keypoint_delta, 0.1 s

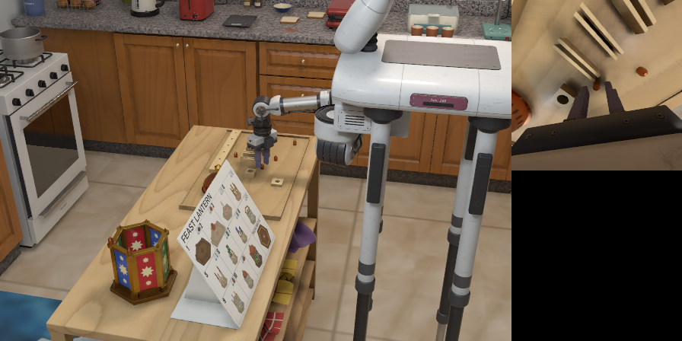R 6 1146 2093, -1 100 -1, 73 1 69, 30. Base. Camera 1181, -1 49 87, 100 2 0

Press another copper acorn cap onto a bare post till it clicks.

R500503500499499500499499500 B500500500
